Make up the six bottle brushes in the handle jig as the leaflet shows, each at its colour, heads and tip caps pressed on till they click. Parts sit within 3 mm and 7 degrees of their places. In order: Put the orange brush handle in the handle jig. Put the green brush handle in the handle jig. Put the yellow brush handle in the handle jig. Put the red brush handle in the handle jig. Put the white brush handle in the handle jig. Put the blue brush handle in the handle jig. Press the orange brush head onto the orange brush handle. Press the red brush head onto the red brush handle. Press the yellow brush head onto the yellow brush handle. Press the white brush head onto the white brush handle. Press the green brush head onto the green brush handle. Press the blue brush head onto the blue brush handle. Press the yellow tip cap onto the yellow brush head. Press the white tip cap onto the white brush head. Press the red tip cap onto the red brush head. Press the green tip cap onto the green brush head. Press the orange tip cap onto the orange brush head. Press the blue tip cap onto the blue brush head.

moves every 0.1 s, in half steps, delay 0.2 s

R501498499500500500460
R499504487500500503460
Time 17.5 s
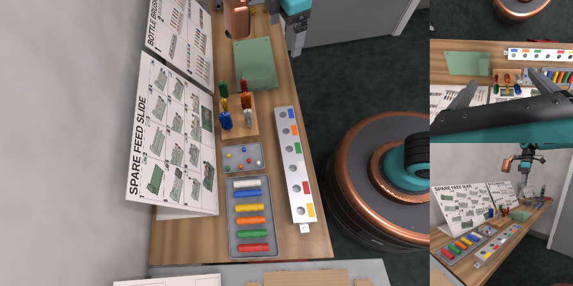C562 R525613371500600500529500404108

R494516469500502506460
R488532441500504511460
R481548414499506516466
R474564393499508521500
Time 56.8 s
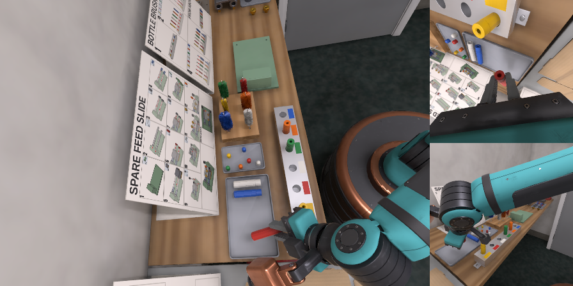C562 R511657270451582530544553428019

R544474566558454430500
R546480568553456429500
R544484566548458429500
R541486561542464435500
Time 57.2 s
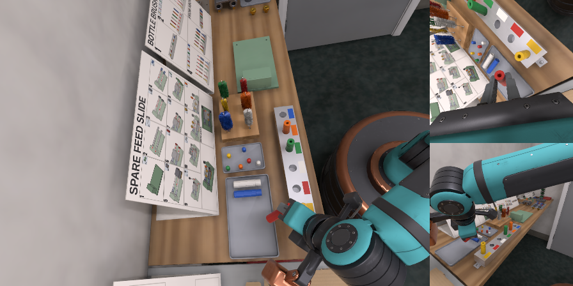C562 R518653281472582549580549465019

R536490552534470443500
R528494542527476453500
R523500534520482460500
R517508528515486467500
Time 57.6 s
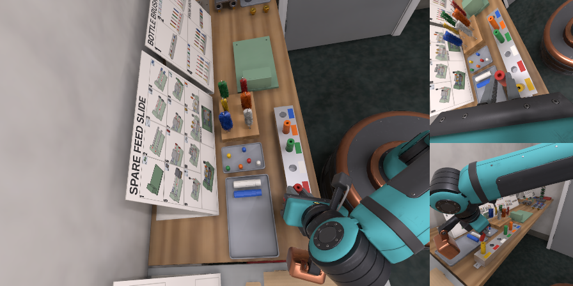C562 R525651291490575565598517495019

R513518521511490477500
R509528514507494484500
R506526508
R504518504501498496500
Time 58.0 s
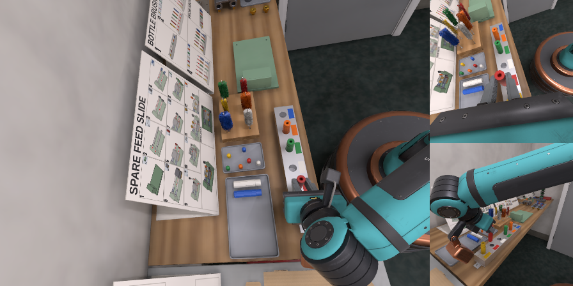C562 R527653295496571570600503503019

hold
R501500501
hold
hold
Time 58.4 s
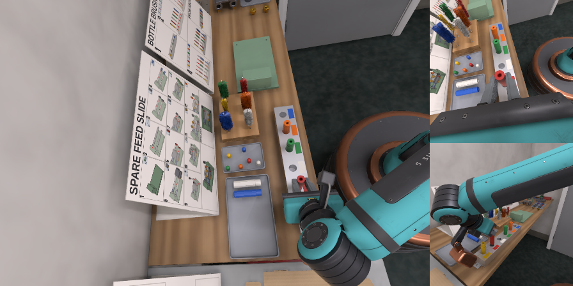C562 R528656295497571571600500504019

R501500501
R501502501500500503500
R501504501
R501508501
R501510501
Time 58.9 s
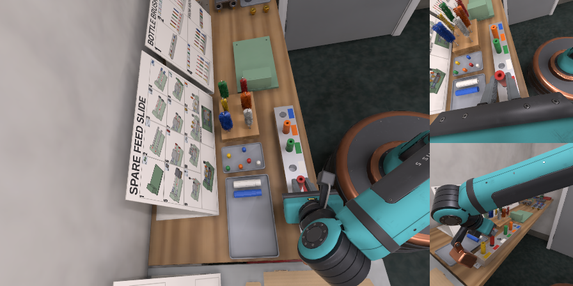C562 R528657295497571571600500504019

R501512501
R501512501
R501512501
R501512501
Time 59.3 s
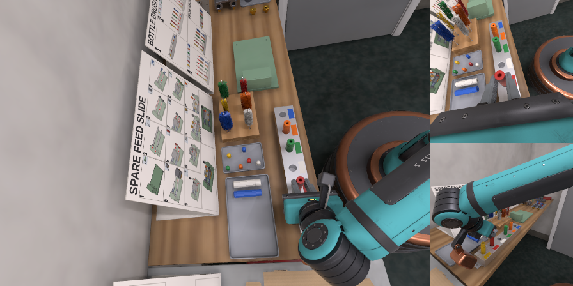C562 R528659295497571571600501504019

R501514501
R501514501
R501512501
R501512501
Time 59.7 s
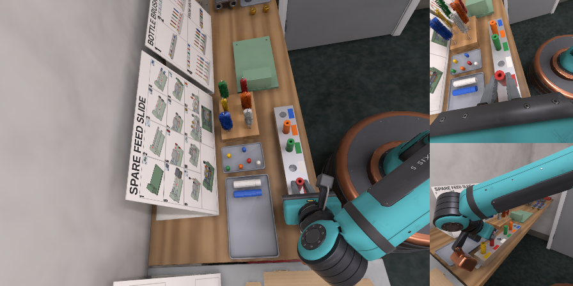C562 R528661295497570571600501504019

R501512501
R501512501
R501512501
R501510501
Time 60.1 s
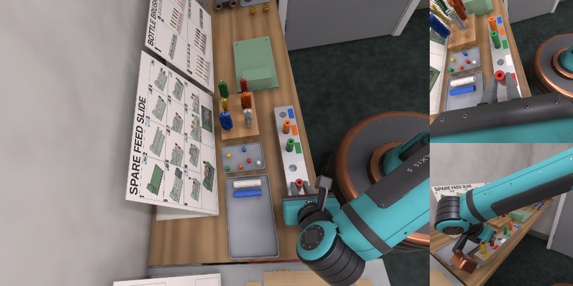C562 R528664295497571571600501504019

R501508501
hold
hold
hold
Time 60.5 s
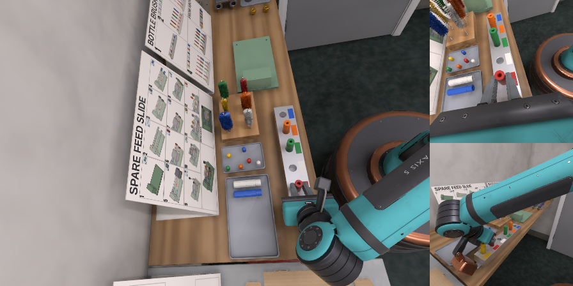C562 R528666295497571571600501504019

R501496501500500500540
R501496501500500500540
R501498501500500500540
R501498501500500500540
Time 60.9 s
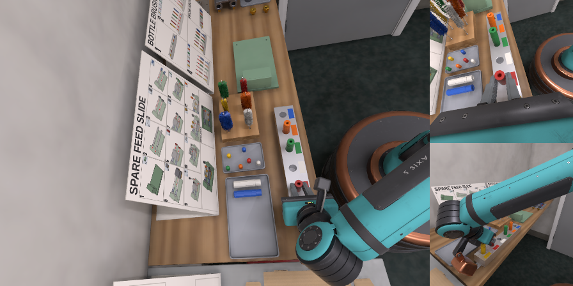C562 R528666295497571571600501504041

R501498501500500500529
hold
hold
R503490494
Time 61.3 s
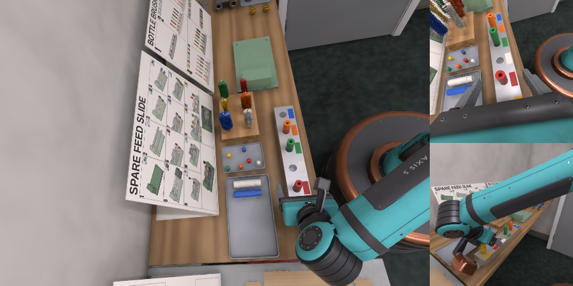C562 R528666295497570571600501504088

R503476483
R503464475
R501458473
R494460475497500500500
R487464479492500500500
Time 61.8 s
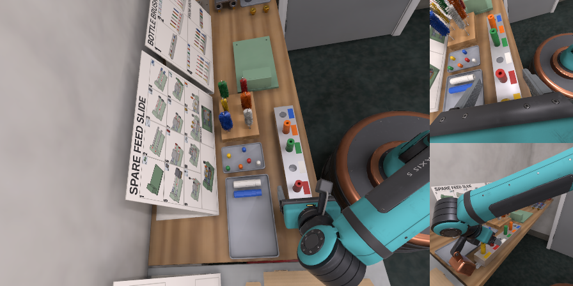C562 R528661292497571571600501504088

R474472486484500499500
R465480496480502497500
R448490504473502499500
R434498513466502497500
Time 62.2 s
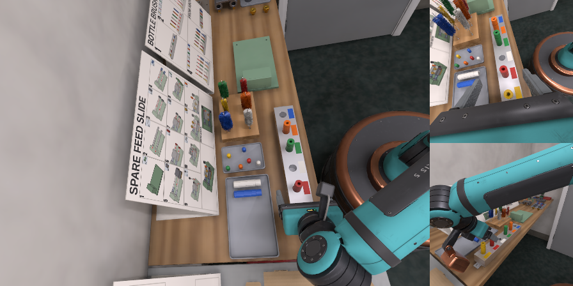C562 R525657289497574567600500504088

R424506520458500497500
R419516527452500497500
R420530536446500500500
R421544543443500500500
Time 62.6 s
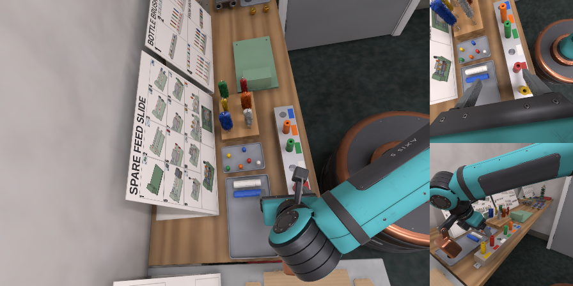C562 R512657291500588547600498503088

R428552547443498500500
R438554546448498502500
R452546540458500503500
R465536533466500503500
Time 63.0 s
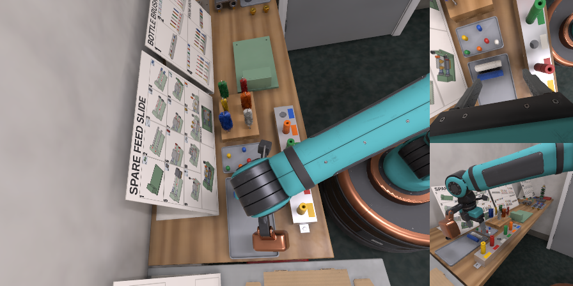C562 R500664297501598520600498503088

R477522523477500503500
R489512511
hold
hold
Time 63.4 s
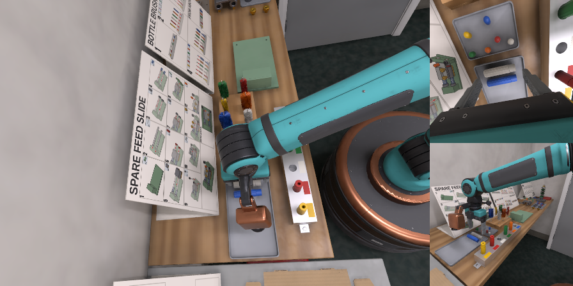C562 R494671302500600501600500504088

hold
R501514499
R503532497
R503544497
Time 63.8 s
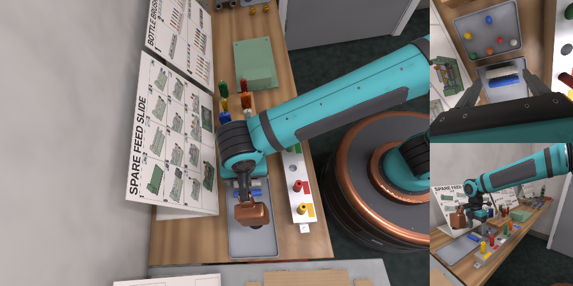C562 R494671302500600500600500504088

R503542500
R503534500
R501524501500500500500
R503514500
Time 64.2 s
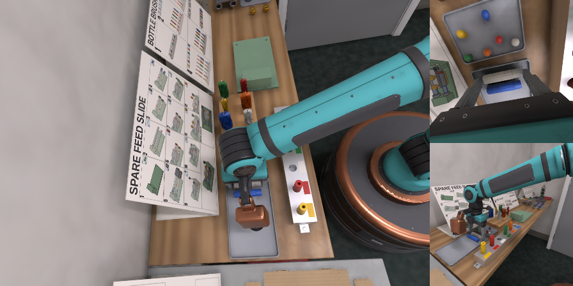C562 R494679302500600500600500504088

hold
hold
hold
R500498500500500500460
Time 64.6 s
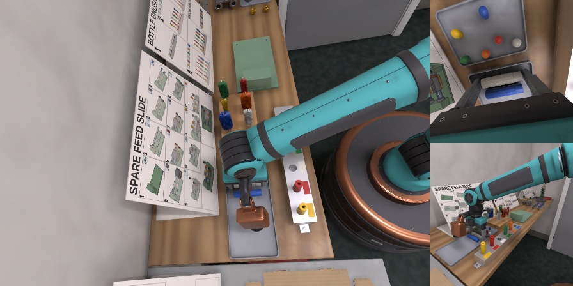C562 R494681302500600500600500504088

R500498500500500500460
R501498501500500500460
R503498500500500500490
R503494500500500500490
R503478500500500500490
R501460499
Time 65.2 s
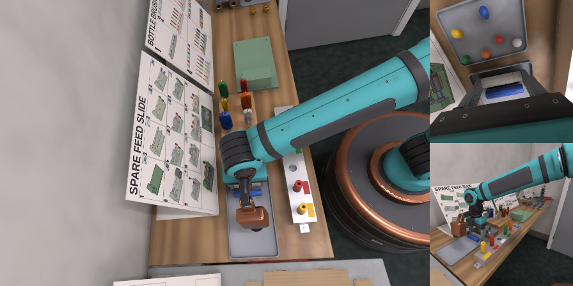C562 R494681302500600500600500504079

R503446500
R501442499500498500500
R501448493500490500500
R501460484500482500500
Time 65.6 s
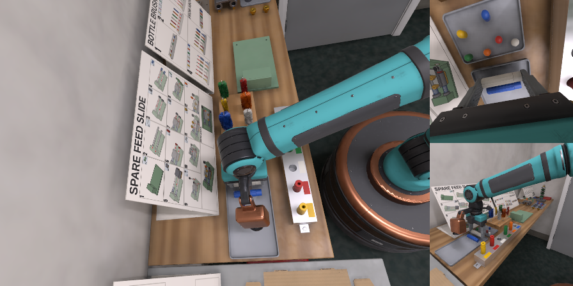C562 R494674302500600500600500504079

R501474476500472500500
R503482469500464500500
R501492459500452500500
R503498449500440500500
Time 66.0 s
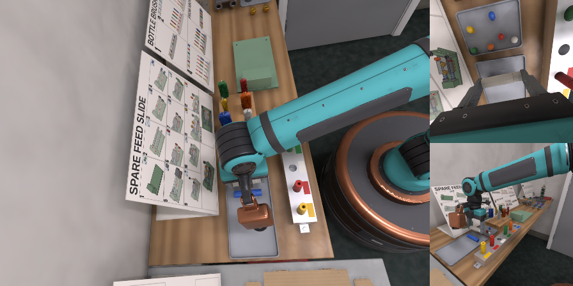C562 R494668299500600500598500518079

R501502439500430500500
R503504435500424500500
R503506438500426500500
R504508442500432500500
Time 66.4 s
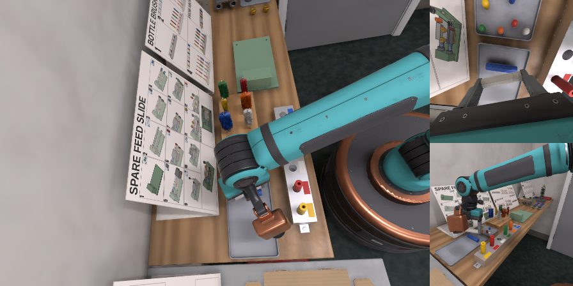C562 R494669289500600500584500554079

R503510452499442499500
R503512460499454499500
R501518470499464499500
R503524475500472500500
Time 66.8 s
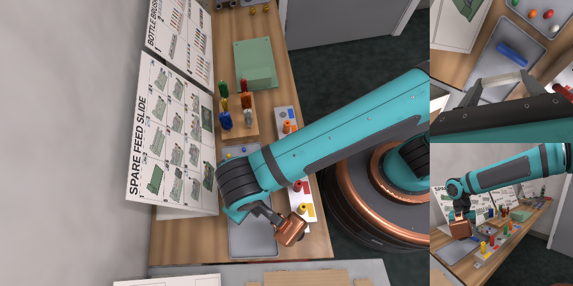C562 R494670281500600500561500579079

R503534483500480500500
R503540492
R501540499499496501500
R501534501
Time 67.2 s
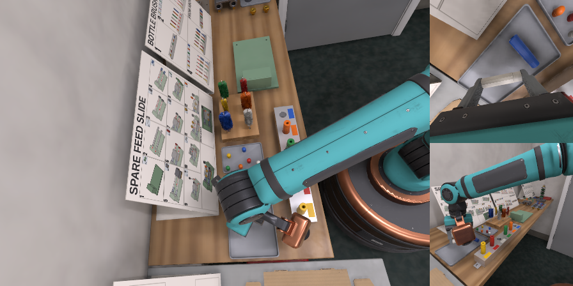C562 R495675277501600500548499588079

R501520501
hold
hold
hold
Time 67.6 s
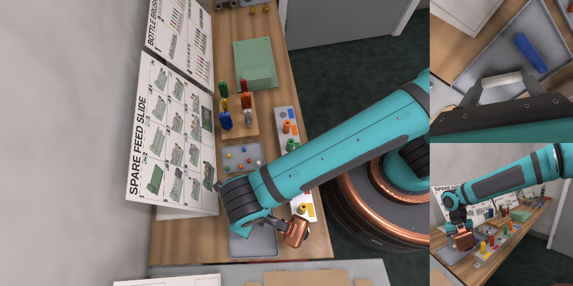C562 R494681277500600500547500588079

R503498500500500500511
hold
hold
hold
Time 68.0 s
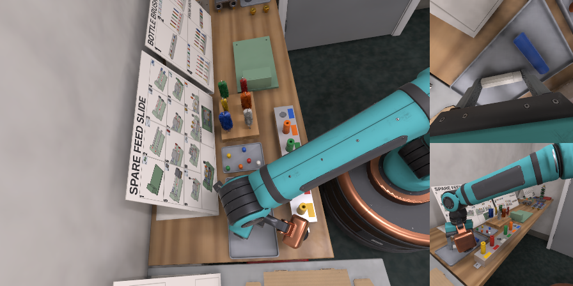C562 R495681277500600500547500588090

R500494500
R500476500
R501456501
R503438503499506501500
R503434503494514503500
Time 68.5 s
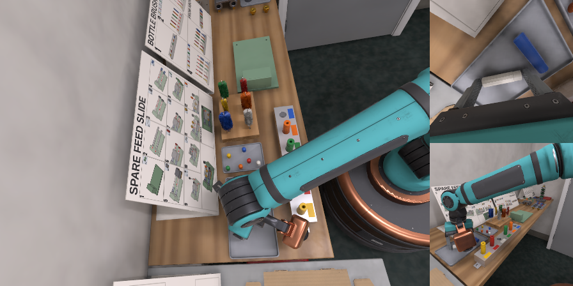C562 R494677277500600500547500588090

R504450504490528504500
R504468504486540506500
R504484507480556506500
R507490507475566506500
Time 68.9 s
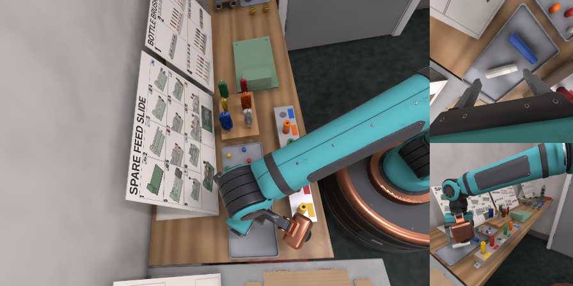C562 R495670277498600495559505581090

R506494508467574504500
R507498510465576502500
R507498510465576499500
R507500510462576496500
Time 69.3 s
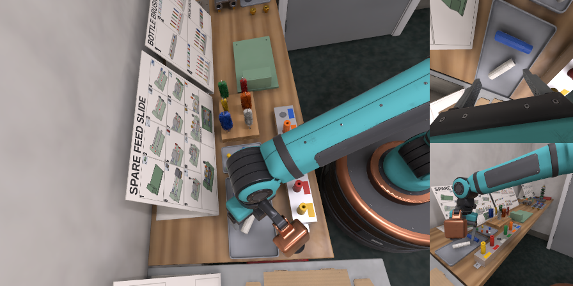C562 R496669279490597479588519543090

R507500510462576493500
R506500508459574490500
R506502508459570487500
R506500508460564486500
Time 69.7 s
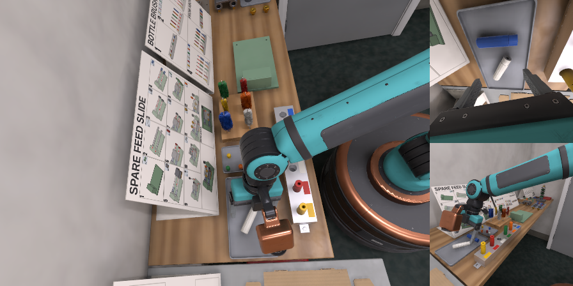C562 R496669280482592466598519501090

R506500508465556487500
R504500507469546489500
R503500506476534490500
R504498504482524493500
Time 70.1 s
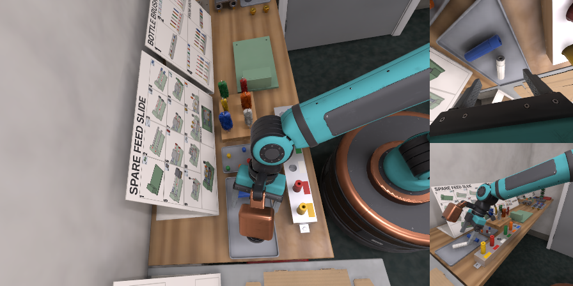C562 R497670281475584452592506461090

R503498503489514494500
hold
hold
hold
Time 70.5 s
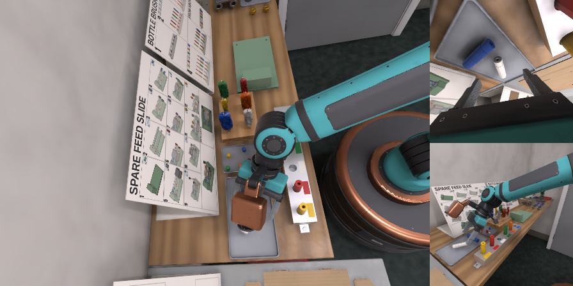C562 R497670282474582449589500453090

hold
R503496500501500501460
R503496500500500500460
R503496500500500500460
R500498500500500500467
